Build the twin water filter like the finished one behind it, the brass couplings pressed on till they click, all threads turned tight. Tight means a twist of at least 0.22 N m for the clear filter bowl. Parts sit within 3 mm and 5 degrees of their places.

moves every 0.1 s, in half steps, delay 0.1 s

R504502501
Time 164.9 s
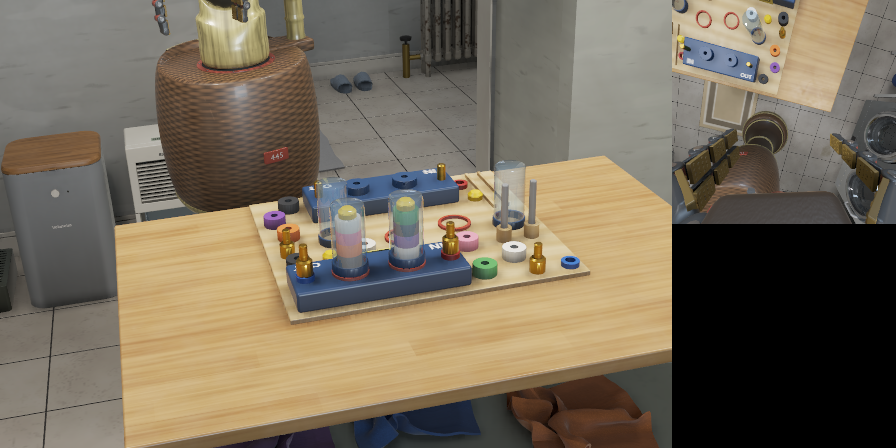C526 R437605679501600500413501451132e441499777

B502501501
B509505505
B517511509
R512504493 B525516513
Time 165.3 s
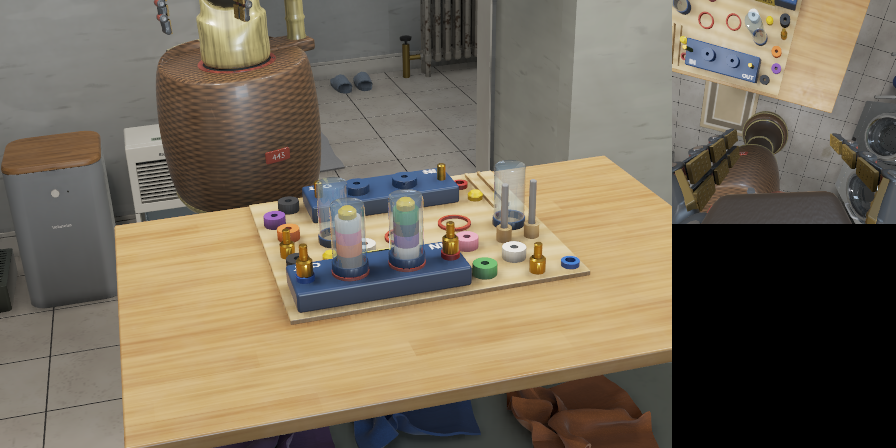C526 R440605679502600500413501450132e442499777

B532520517
B538524520
B541526522
B542527523
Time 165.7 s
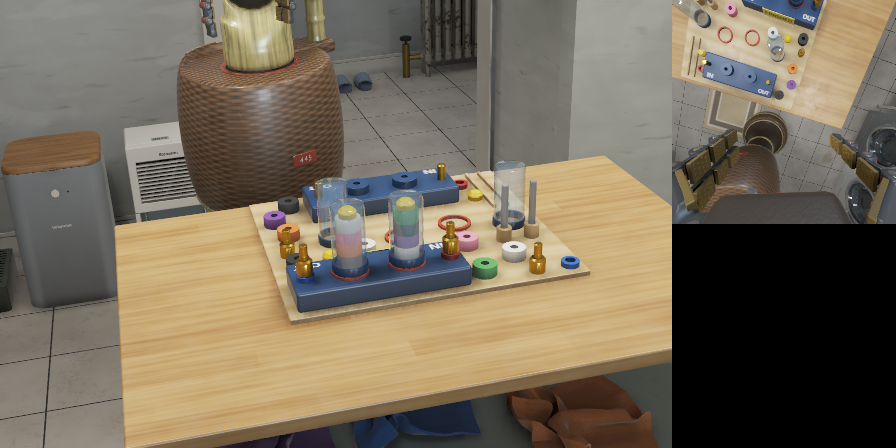C526 R462605671501600500416501446132e457499770

B541526522
B538524520
B533521518
B527517515
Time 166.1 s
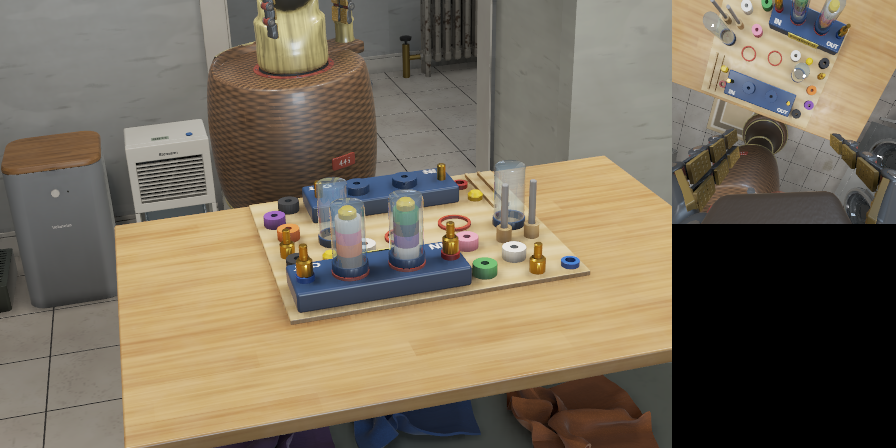C526 R487605664501600500420501440132e476498763

B520512511
B511507506
hold
hold
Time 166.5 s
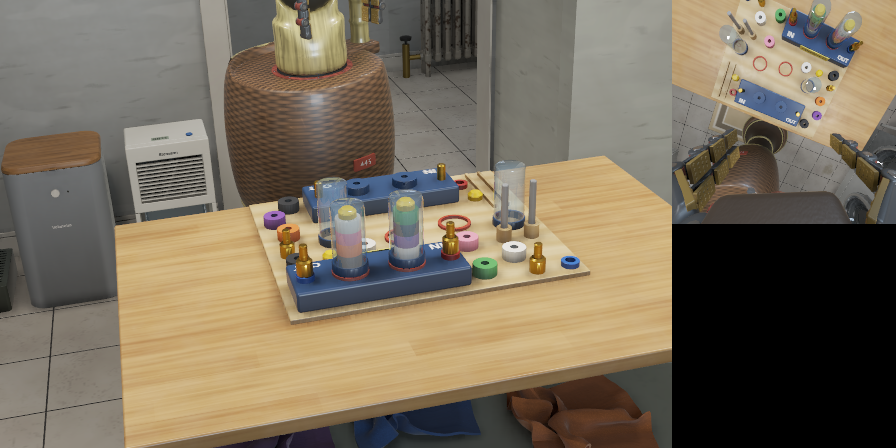C526 R499605661501600500421501438132e487498759

hold
hold
hold
hold
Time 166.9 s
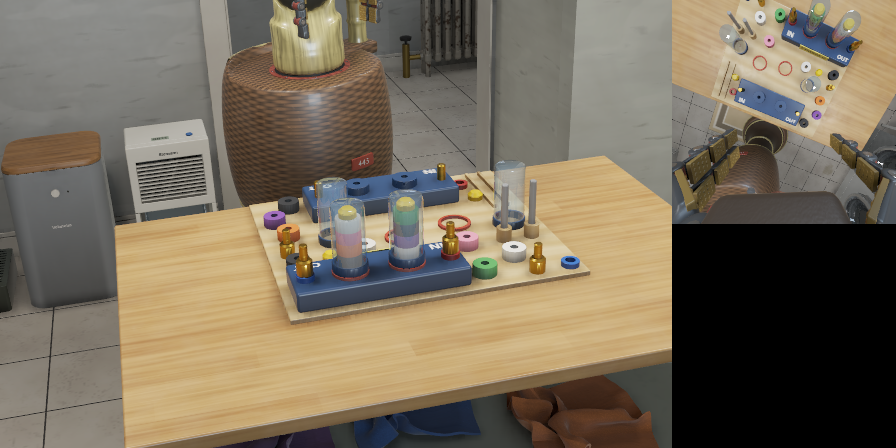C526 R498605661501600500421501438132e487498759

hold
hold
R512524486500502500460
R524550471500504500460
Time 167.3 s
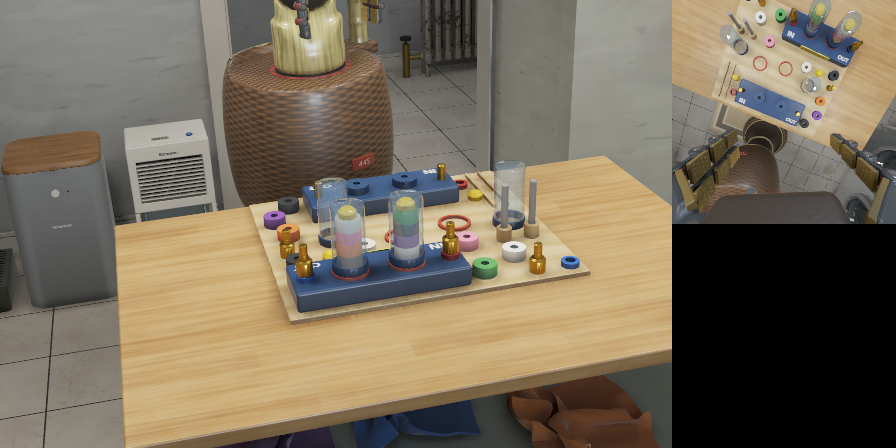C526 R498605661501600500421501438132e487499759

R534576455500506500460
R537586447500506502500
R540588446500506500460
R539588450498506500460
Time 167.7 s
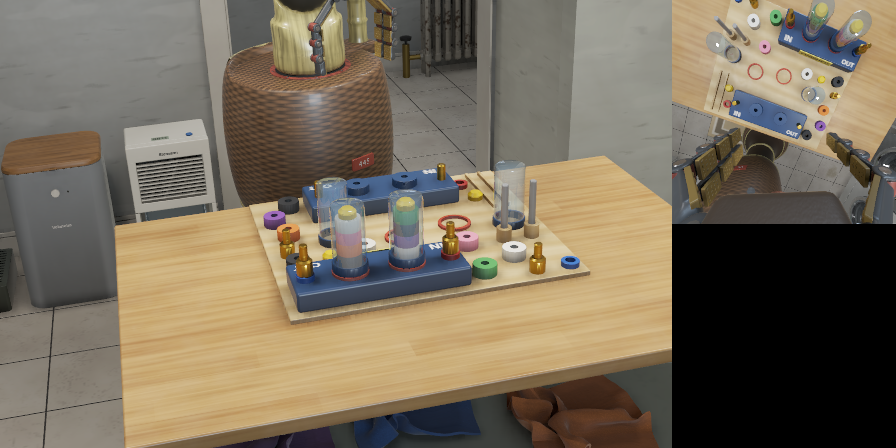C526 R504620652500600501419501442121e490502746

R537588449498506500460
R537588449498506500463
R537588447498506500500
R538588445498506500500
